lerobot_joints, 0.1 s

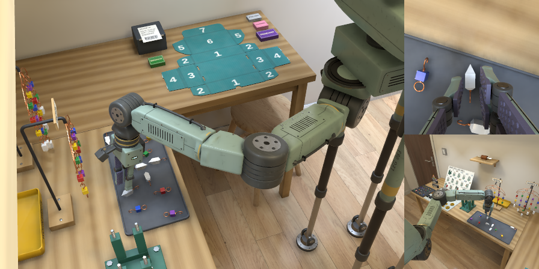R joints -35 102 92 89 -91 -84 109, 827 -78 58, 20 6 -98, 30 -95 0, 19. Torso joints 590. Base. Camera 813 715 983, -19 -68 -71, -95 30 -4
{"j1.pos": -35.2, "j2.pos": 101.9, "j3.pos": 91.9, "j4.pos": 88.7, "j5.pos": -90.5, "j6.pos": -84.5, "j7.pos": 108.7, "grip.pos": 16, "t1.pos": 590.2, "forward.pos": 0.0, "left.pos": 0.0, "turn_left.pos": 0.0}

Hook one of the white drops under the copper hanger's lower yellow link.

{"j1.pos": -35.2, "j2.pos": 101.3, "j3.pos": 92.2, "j4.pos": 88.9, "j5.pos": -90.1, "j6.pos": -84.1, "j7.pos": 108.8, "grip.pos": 16, "t1.pos": 590.1, "forward.pos": -0.2, "left.pos": 0.1, "turn_left.pos": 0.0}
